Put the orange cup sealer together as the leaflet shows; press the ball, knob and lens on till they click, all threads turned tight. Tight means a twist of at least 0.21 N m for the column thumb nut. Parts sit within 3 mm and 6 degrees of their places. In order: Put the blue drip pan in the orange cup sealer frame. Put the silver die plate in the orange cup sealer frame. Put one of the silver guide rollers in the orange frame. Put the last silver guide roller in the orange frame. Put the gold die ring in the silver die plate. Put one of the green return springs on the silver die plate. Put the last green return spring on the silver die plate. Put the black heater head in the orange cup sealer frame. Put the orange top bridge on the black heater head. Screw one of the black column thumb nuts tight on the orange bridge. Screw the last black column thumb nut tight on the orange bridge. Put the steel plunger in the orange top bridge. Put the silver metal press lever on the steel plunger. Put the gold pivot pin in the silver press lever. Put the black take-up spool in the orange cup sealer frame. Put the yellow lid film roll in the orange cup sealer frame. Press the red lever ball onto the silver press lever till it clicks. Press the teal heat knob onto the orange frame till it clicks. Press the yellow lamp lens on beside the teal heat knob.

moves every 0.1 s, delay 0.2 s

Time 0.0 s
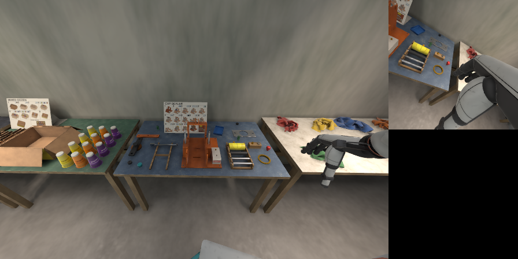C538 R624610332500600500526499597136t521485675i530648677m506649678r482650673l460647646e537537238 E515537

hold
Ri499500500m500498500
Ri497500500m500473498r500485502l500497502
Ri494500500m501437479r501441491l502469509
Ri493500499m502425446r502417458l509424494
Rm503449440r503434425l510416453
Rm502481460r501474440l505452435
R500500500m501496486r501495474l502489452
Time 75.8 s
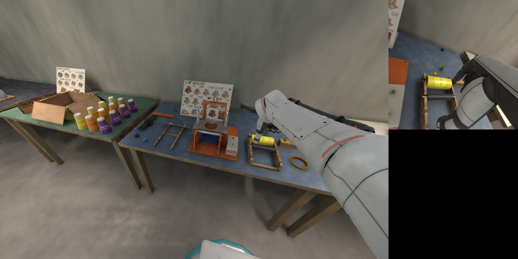C538 R591607376509598516572483567072t521502676i521630678m509562605r486558594l469555585e545537238 E515537

R548522492496508502500
R549521492496507502500
R549521492496507502500
R549519492497507501500
R549517491497506501500
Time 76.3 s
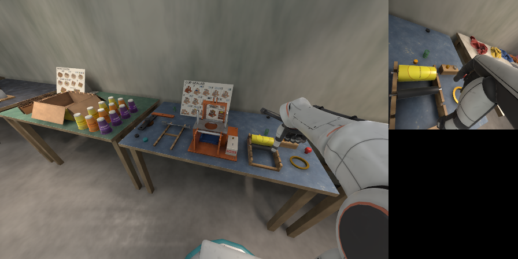C538 R617619372503600506582494557072t521502676i521630678m509562605r486558594l469555585e549537250 E515537

R550515489497505500500
R550515489498504500500
R541516490499503500500
R530518492
R517519495
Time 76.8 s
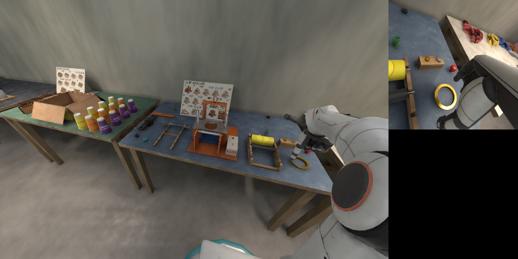C538 R643629366500600501587500550072t521502676i521630678m509562605r486558594l469555585e558539262 E515537

R505518498
R500511500
hold
R499499500
hold
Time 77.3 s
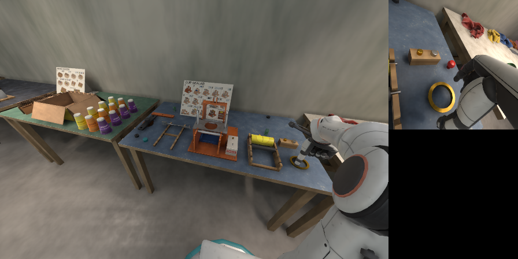C538 R649637365500600500587499549072t521503676i521630678m509562605r486558594l469555585e563541266 E515537

hold
R500499499
hold
R499500499
hold
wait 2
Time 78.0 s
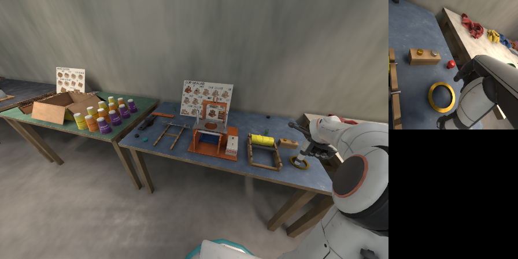C538 R649637365501600501587499549072t521502676i521630678m509562605r486558594l469555585e562541265 E515537

R501504501
R502510503
R502515504
R502515504
R501513503
R500512502
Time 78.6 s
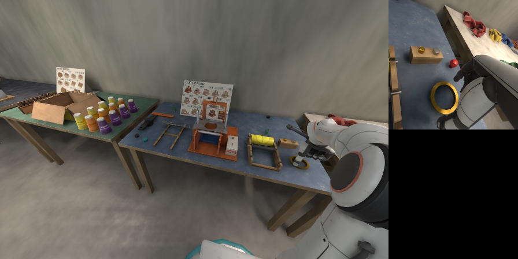C538 R650643366501600500587499549072t521503676i521630678m509562605r486558594l469555585e565542268 E515537

R500509501
R500505500
R500502500
hold
hold
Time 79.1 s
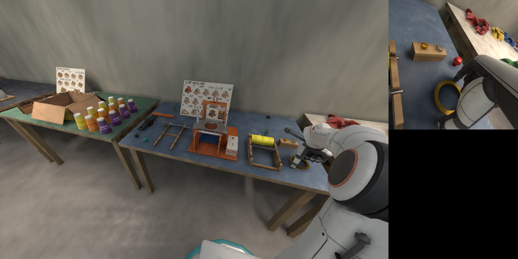C538 R650647367501600500587499549072t521502676i521630678m509562605r486558594l469555585e566543270 E515537

hold
Rt500506500i500496500
hold
Rt500506500i500496500
Rt500505500i500496500
Rt500505500i500496500
Rt500505500i500496500
R500499499t500499500i500496500
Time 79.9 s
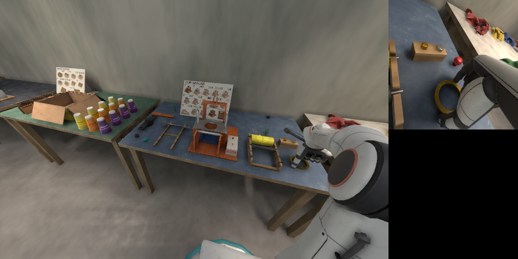C538 R650648367501600500587499549060t521510676i521622678m509562605r486558594l469555585e566543270 E515537

Rt500506500i500495500m500500499r500500499l501500499
Rt501513500i501488500m500499495r500500496l501501496
Rt501520499i501483499
R500497499m500500495r500500496l501501496
R500495499t500520499i501481499m500500495r500500496l501501496
R500490500t500519499r500500496
R499484500m500500496r500501496l500501497
R497481500m500500496r500501496l500501497
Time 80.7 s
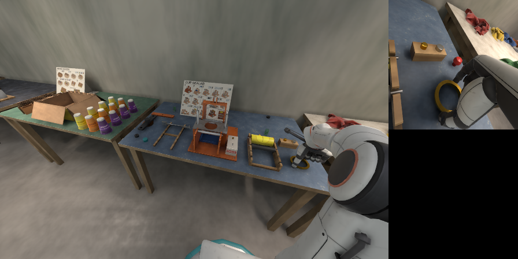C538 R650647367501600500587499549057t522513677i521621678m509562598r486558588l470557579e566543270 E515537

R494481500m500500496r500501496l500501497
R490482502m500501496r500501496l500501497
R485483503
R480481504m500502498r499502498l500501498
R475479505
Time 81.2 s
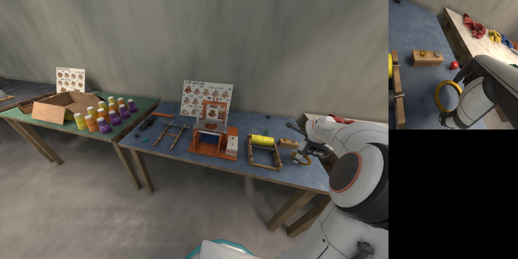C538 R648638368501600501587499549057t521513677i521621678m509562592r486559582l469558574e563541267 E515537

R470476506
R465474507
R460471508
R457470509
R455471509
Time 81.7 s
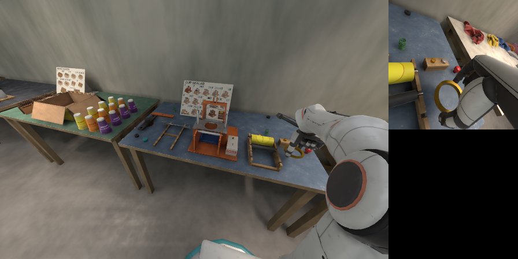C538 R634627371501600501587498549058t521513677i521621678m509564590r486560580l469559572e556539262 E515537

R455472509499500501500
R455473508
R454473509
R453474509
R453475509
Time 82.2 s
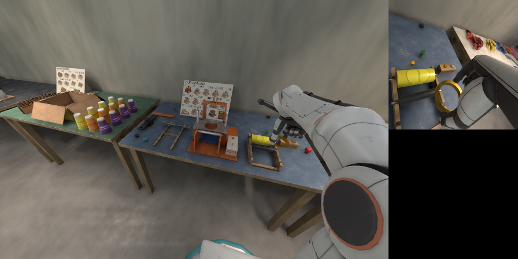C538 R607610376502600501588498548058t521513677i521621678m509564590r486560580l469559572e550537256 E515537

R453475509
R453476510
R453477511
R453477511
R453476512
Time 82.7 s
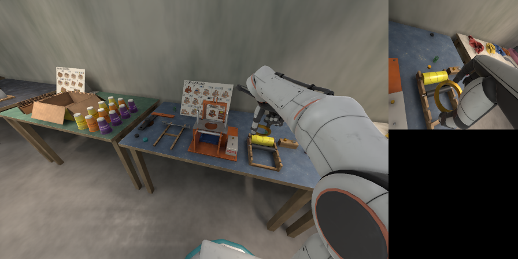C538 R584598381502600501588498548058t521513677i521621678m509564590r486560580l469559572e548538257 E515537

R453477513
R453478515
R453479517
R454481519
R455484521
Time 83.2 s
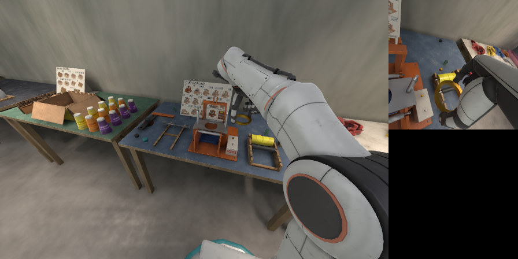C538 R558586388501600501588498548058t521513677i521621678m509564590r486560580l469559572e544539266 E515537

R458489523
R463495523
R470503522
R477512522
R484522521
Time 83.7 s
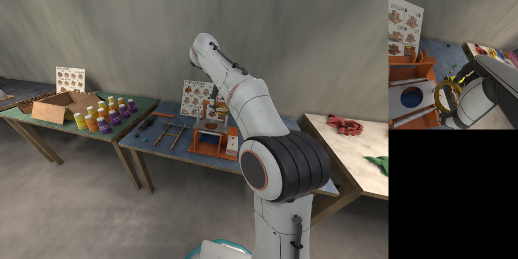C538 R535579400501600500588499548058t521513677i521621678m509564590r486560580l469559572e535547284 E515537

R490532519
R495537516
R500540513
R503536510
R504530507
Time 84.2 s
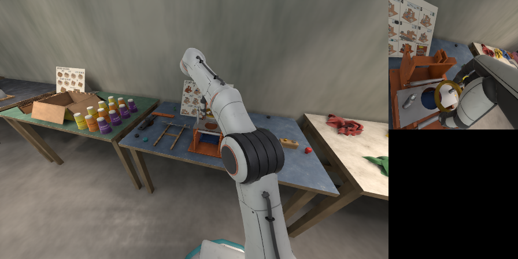C538 R526593411501600499587500549058t521513677i521621678m509564590r486560580l469559572e531554295 E515537

R503523504
R503518503
R502512502501500500500
hold
hold
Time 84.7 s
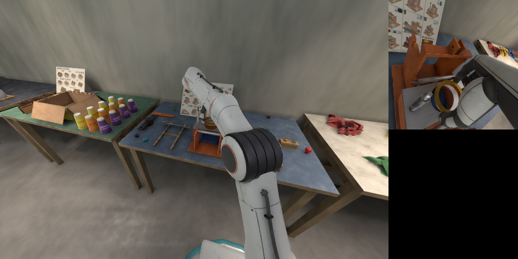C538 R527609415500600499587500549058t521513677i521621678m509564590r486560580l469559572e531555296 E515537

hold
hold
R501500499499500499500
R500501500496500497500
R500503502493500496500
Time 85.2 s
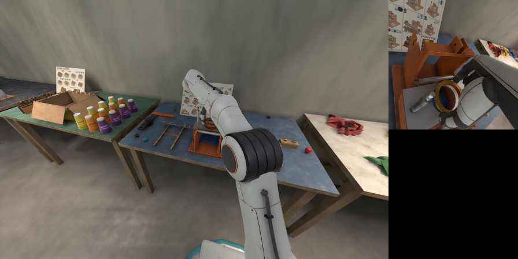C538 R527611415501600500587499549058t521513677i521621678m509564590r486560580l469559572e531555296 E515537

R500504502492500496500
R500504501493500497500
R500504500496500498500
R500503500498500499500
R501503499
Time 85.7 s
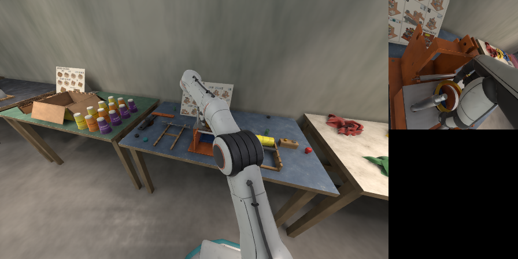C538 R527613416507599488587499549058t521513677i521621678m509564590r486560580l469559572e528563304 E515537

R501502499
R501502499500500500500
R500501500
R500500500
R500499501t499519498i502481499m500500499r500501499
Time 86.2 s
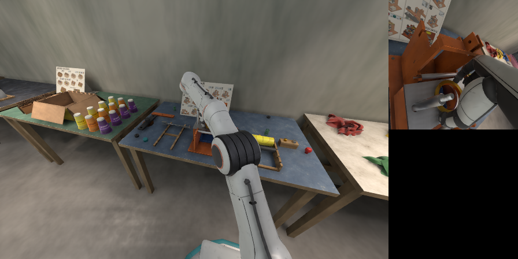C538 R527615416508599487587499549058t521513677i521621678m509564590r486560580l469559572e527564306 E515537

R500499501
hold
R500499499
hold
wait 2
R501499499t501509500i501491500
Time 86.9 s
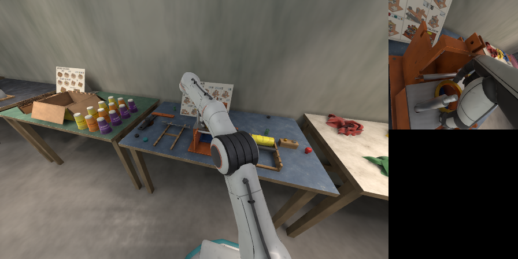C538 R527616417508599487587499549058t520513676i522621678m509564589r486561579l469559572e527565307 E515537

Rt501500500i500499500
Rt500499500i500501500
Rt500499500i500501500
Rt500498500i500502500
Rt500494500i500505500m500499505r500499502l500499502
Rt500495500m500498510r500497509l501497508
Ri500502500m500497511r500499507l501498505
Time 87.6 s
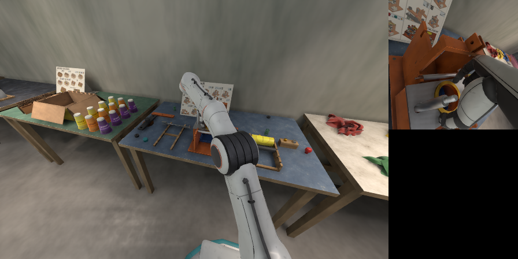C538 R527616417508599487587499549061t521511676i522623678m509564589r486561579l469559572e527565307 E515537

Rt501500500m500500509r500499503l501497505
Rm500501506r500500503l501498504
Rm500501504
Rr500500503l501500503
Rr500500503
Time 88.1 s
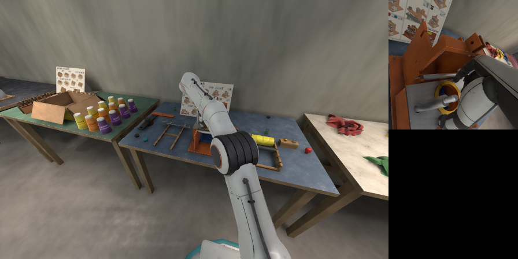C538 R527616417508599487587499549066t521507676i522627678m509562603r486558587l470555580e527565307 E515537

Rr500500503l500501502
Rr500499502
Rr500499502
R500498499
R500494499
R500490498
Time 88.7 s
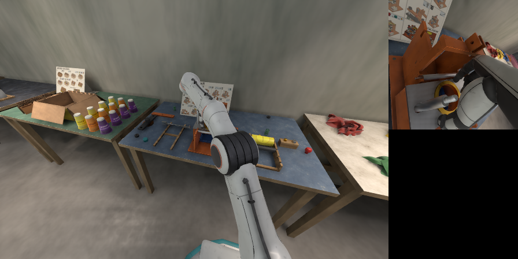C538 R527616417508599487587499549066t521507676i522627678m509562605r486558593l470555584e527565307 E515537

R500486496
R499484494
R499485493
R500489494
R500494496
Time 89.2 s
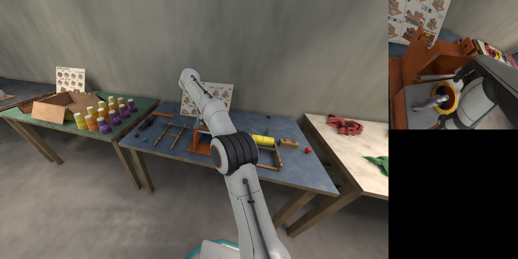C538 R526611416508599487587499549066t521507676i522627678m509562605r486557594l470556584e527565306 E515537

hold
hold
hold
R501499499
R501497499t500504500i499497500
R501488496502497502500t500510500i499492500
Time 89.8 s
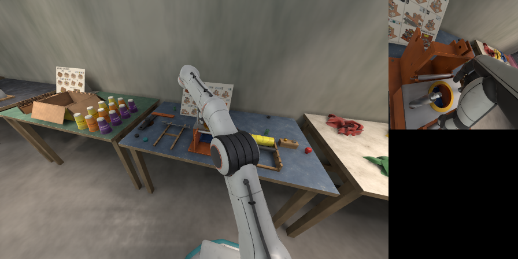C538 R526608414508599487587499549066t521507676i522627678m509562605r486557594l470556584e527564306 E515537

R502476493504493504500t500513500i500488500
R506460489506491505500t500512500i500488500
R510451488507491506500t500511500i500488500
R518450488507491506500t500509500i500488500
R525458491506492505500t500509500i500488500
